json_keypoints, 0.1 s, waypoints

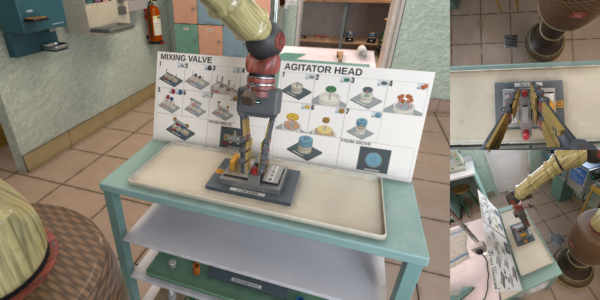R 528 -180 89, -21 -4 -98, -18 98 0, 24. Camera -83 -461 494, 76 44 -48, 50 -86 -1
{"arm": {"points": [553.1, -175.5, 206.3, 532.0, -202.1, 89.2, 524.3, -158.8, 89.0]}}

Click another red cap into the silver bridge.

{"arm": {"points": [553.4, -176.9, 207.1, 532.2, -202.7, 89.7, 524.3, -158.4, 90.0]}}
